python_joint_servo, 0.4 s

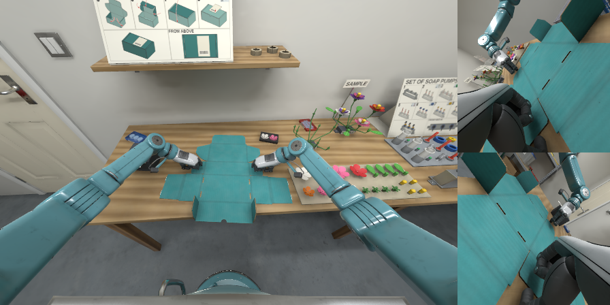R joints 45 20 -34 61 75 -66 -85, 559 -139 -1, 22 9 -97, 2 99 10, 7, tips 16 17 106, 20 35 72, 6 44 74. L joints 55 24 -51 50 94 -63 -96, 570 157 -1, 21 -12 -97, 6 99 -11, 7, tips 16 -17 107, 20 -35 72, 6 -43 74. Torso joints 311. Base. Head 0 48. Camera 145 0 585, 67 0 -74, 0 -100 0
right.servo_j([0.786, 0.347, -0.592, 1.063, 1.304, -1.154, -1.488])
right.gripper.move(0.007)
right.move_thumb(0.016, 0.017, 0.106)
right.move_index(0.020, 0.035, 0.072)
right.move_middle(0.006, 0.044, 0.074)
left.servo_j([0.960, 0.412, -0.884, 0.871, 1.641, -1.101, -1.671])
left.gripper.move(0.007)
left.move_thumb(0.016, -0.017, 0.107)
left.move_index(0.020, -0.035, 0.072)
left.move_middle(0.006, -0.043, 0.074)
torso.move(0.311)
base.move(0.000, 0.000, 0.000)
head.move(0.001, 0.836)

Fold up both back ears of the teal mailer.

right.servo_j([0.794, 0.313, -0.607, 1.046, 1.283, -1.137, -1.472])
right.move_thumb(0.016, 0.017, 0.107)
right.move_index(0.020, 0.035, 0.073)
right.move_middle(0.006, 0.043, 0.074)
left.servo_j([0.960, 0.401, -0.886, 0.857, 1.637, -1.097, -1.674])
left.gripper.move(0.008)
left.move_index(0.019, -0.035, 0.072)
head.move(0.000, 0.833)
